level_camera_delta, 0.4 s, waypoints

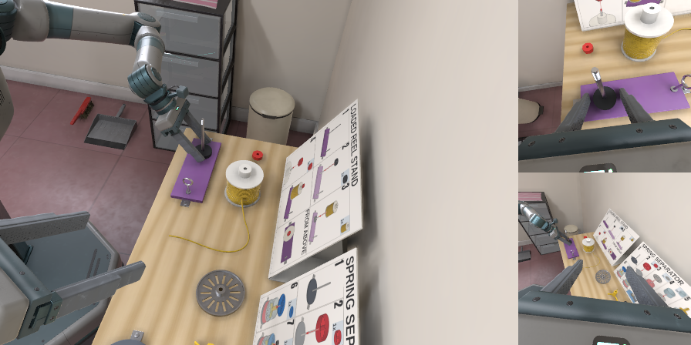R -151 446 271, 52 57 64, 78 0 -63, 100. L -86 838 860, 59 80 -10, -16 0 -99, 69. Base. Camera 1668, 7 73 68, 99 -10 0

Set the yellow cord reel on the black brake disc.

R500500500 L500487500500500500507 B500500500
